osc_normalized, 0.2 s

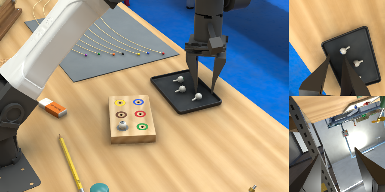R 271 -320 120, 94 27 -22, -24 96 15, 75. L 476 269 23, -9 -18 -98, -75 66 -5, 29. Camera -80 -358 548, 46 70 -55, 84 -54 2

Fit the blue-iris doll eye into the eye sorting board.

[0.000, 0.000, 0.000, 0.000, 0.000, 0.000, -1.00, -0.034, 0.008, -0.019, 0.020, 0.018, -0.060, 0.23]
